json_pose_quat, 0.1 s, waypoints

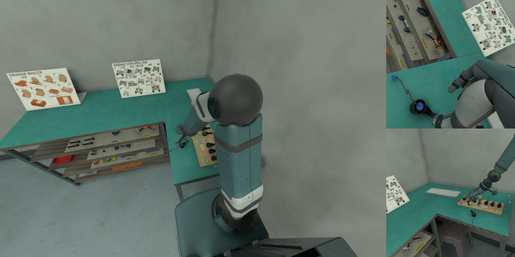R 505 98 96, 6 -14 -99, 92 39 0, 30, tips 15 17 125, 15 80 126, 6 44 74. Base. Head -14 49. Camera 15 154 746, 64 -16 -75, -25 -97 0
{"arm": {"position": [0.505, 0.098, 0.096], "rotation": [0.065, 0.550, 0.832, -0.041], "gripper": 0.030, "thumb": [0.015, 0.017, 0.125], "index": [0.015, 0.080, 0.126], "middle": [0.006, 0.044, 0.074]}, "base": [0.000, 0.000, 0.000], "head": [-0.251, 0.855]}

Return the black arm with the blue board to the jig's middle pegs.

{"arm": {"rotation": [0.066, 0.549, 0.832, -0.043], "gripper": 0.020, "thumb": [0.016, 0.022, 0.124], "index": [0.016, 0.071, 0.125], "middle": [0.006, 0.043, 0.074]}, "head": [-0.258, 0.856]}
